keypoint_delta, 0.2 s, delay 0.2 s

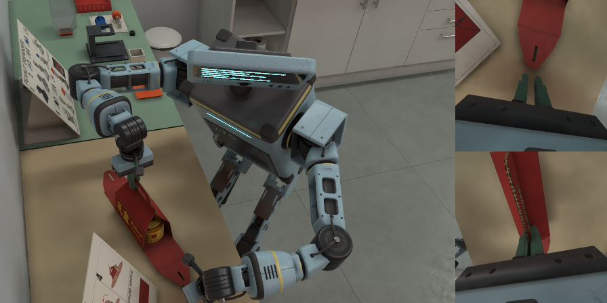R -176 1111 991, 2 100 -3, -82 0 -57, 3. L 22 1215 711, -28 86 42, 82 -1 57, 14. Base. Camera 1249, 7 69 72, 100 -10 0

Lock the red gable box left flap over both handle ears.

R488497517508498481516498486 L491516513500500498500500498 B500500500
